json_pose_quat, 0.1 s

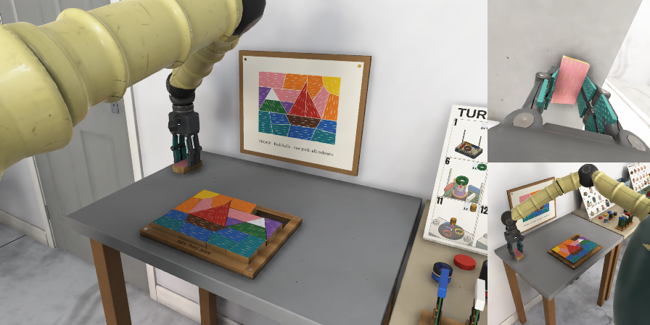R 846 81 38, 0 0 -100, 9 100 0, 44. Base. Camera 0 -597 455, 81 45 -38, 48 -87 -1
{"arm": {"position": [0.846, 0.081, 0.038], "rotation": [0.002, 0.044, 0.999, 0.000], "gripper": 0.044}, "base": [0.000, 0.000, 0.000]}

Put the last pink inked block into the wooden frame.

{"arm": {"position": [0.846, 0.082, 0.042], "gripper": 0.038}}
